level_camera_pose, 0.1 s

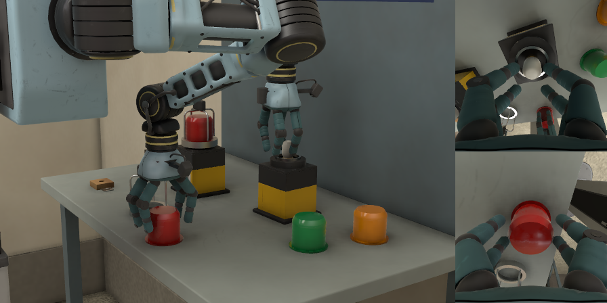R -120 411 1189, 0 100 0, -80 0 -60, 68, tips 19 -43 131, 19 42 131, -19 42 131, -19 -42 131. L 106 306 1334, 0 100 0, 33 0 -94, 31, tips 19 24 131, 19 -23 131, -19 -23 131, -19 23 131. Base. Camera 453, 0 23 97, 100 0 0
R470603547500600500420500440068t500500500i500500500m500500500r500500500 L527577584500600500533500406031t500500500i500500500m500500500r500500500 B500500500

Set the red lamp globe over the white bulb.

R470603547500600500420500440069t500499500i500501500m500501500 L528577581500600500585500447031i500499500
